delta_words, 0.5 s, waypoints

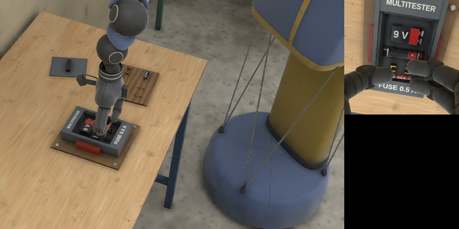R -57 1178 1048, -3 100 -4, 23 5 97, 21, tips 0 -24 159, 15 16 158, -15 23 161. Base. Camera 1243, 8 73 68, 99 -10 0

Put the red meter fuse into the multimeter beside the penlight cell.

R down 16 near 2 tipaway 2 tipright 1 close 14t500504498i500501500m500493497 B500500500
